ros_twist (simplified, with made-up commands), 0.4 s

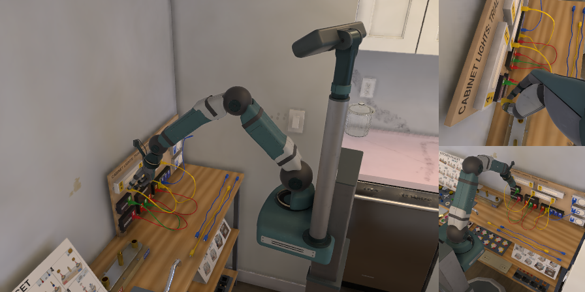R 681 142 1094, 51 62 -60, -2 -69 -72, 1, tips 16 36 123, 16 58 125, 7 45 63. Camera -151 1131 1940, 36 -81 -47, -91 -41 0

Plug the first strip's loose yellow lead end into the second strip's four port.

twist: {linear: {x: 0.011, y: 0.002, z: -0.002}, angular: {x: 0.00, y: 0.00, z: 0.00}}
gripper: {position: 0.000}
thumb: {thumb_x: -0.003, thumb_y: -0.023, thumb_z: 0.010}
index: {index_x: -0.004, index_y: 0.024, index_z: 0.008}
middle: {middle_x: 0.000, middle_y: 0.000, middle_z: 0.000}
